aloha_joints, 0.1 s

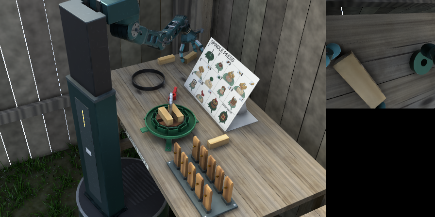R joints -20 48 47 -7 -62 154, 659 141 43, 8 -40 -91, -77 -61 20, 132, tips 0 -75 153, 64 37 153, -65 37 153. Torso joints 625. Base. Camera -825 -1303 1302, 51 59 -63, 76 -65 1
[-0.357, 0.841, 0.828, -0.124, -1.090, 2.684, 0.90, 0.000, -0.075, 0.153, 0.064, 0.037, 0.153, -0.065, 0.037, 0.153, 0.625, 0.000, 0.000, 0.000]

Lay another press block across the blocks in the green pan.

[-0.358, 0.842, 0.828, -0.125, -1.090, 2.684, 0.83, 0.000, -0.070, 0.153, 0.064, 0.037, 0.153, -0.055, 0.031, 0.155, 0.625, 0.000, 0.000, 0.000]
